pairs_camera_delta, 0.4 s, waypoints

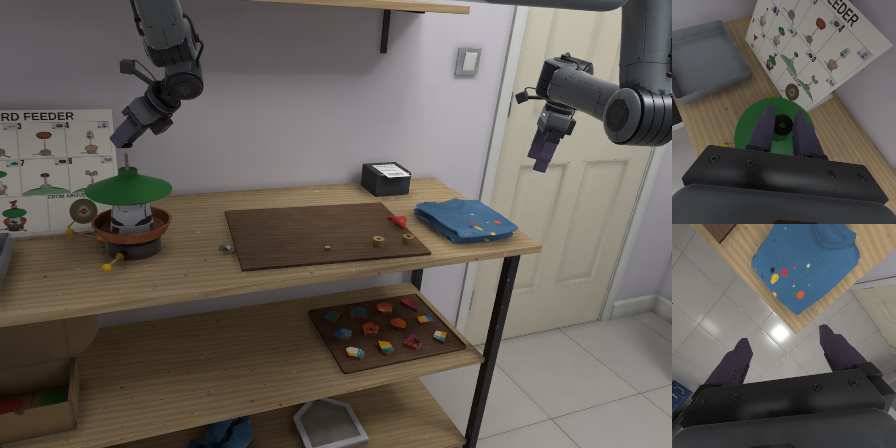R 489 -156 1286, -22 87 44, 20 -40 89, 94. L -448 -182 1117, -74 49 46, 30 -37 88, 28. Base. Camera 576, 7 -91 -40

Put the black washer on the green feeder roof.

L: position x=+0 y=+8 z=+3 rotation rx=+0.1 ry=-0.2 rz=+0.5 grip=-28
